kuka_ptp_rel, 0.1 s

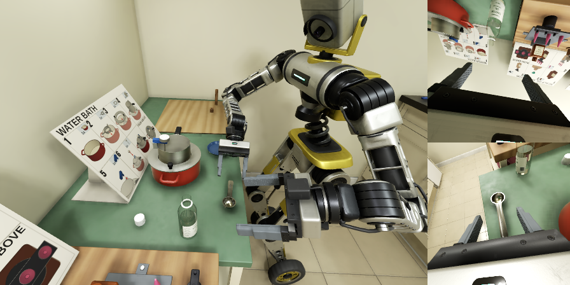R joints 51 20 -85 108 -140 39 17, 356 147 64, 20 79 -57, 97 -25 -1, 75. L joints -22 33 50 126 86 -62 148, 389 400 221, 89 -33 -31, 35 94 0, 110. Torso joints 407. Base. Camera 496 646 530, -12 -83 -55, -99 12 3

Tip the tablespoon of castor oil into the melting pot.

R: PTP_REL {A1 1.16, A2 1.55, A3 1.14, A4 2.97, A5 1.34, A6 1.79, A7 0.52}
R: GRIP(99.8)
